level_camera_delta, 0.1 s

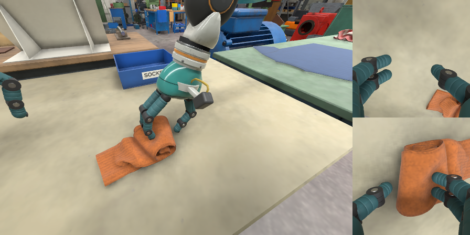R -26 216 201, -31 94 -15, -83 -34 -43, 54, tips 0 -35 145, 12 36 147, -12 36 147. L -310 144 148, 0 100 0, 59 0 81, 54, tips 0 36 145, 12 -35 147, -12 -35 147. Base. Head -28 42. Camera 244, 0 67 74, 100 0 0

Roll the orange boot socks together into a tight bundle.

R500503500500500500502t500498501i500499500m500499500 L500500501t500500500i500500500m500500500 B500500500
